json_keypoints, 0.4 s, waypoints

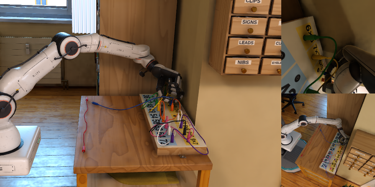R 791 209 841, 2 -72 -70, 100 3 0, 0, tips 23 54 154, 26 79 157, 10 64 88, -15 61 79, -31 59 72. Base. Camera 454 -1250 1438, 12 93 -35, 99 -11 5
{"arm": {"points": [789.2, 294.8, 924.9, 781.3, 208.6, 841.1, 801.3, 209.1, 841.1], "thumb": [23.4, 53.8, 154.3], "index": [26.2, 79.0, 156.7], "middle": [9.6, 63.9, 88.3], "ring": [-14.6, 61.4, 79.4], "little": [-31.2, 59.1, 72.3]}, "base": [0.0, 0.0, 0.000]}

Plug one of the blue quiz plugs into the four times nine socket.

{"arm": {"points": [787.7, 305.0, 921.9, 779.7, 218.8, 838.2, 799.7, 219.3, 838.1], "thumb": [25.2, 60.7, 151.5], "index": [27.0, 71.9, 153.4], "middle": [9.6, 63.9, 90.7], "ring": [-14.7, 60.4, 80.4], "little": [-30.2, 59.1, 73.3]}, "base": [-0.1, 0.1, 0.000]}
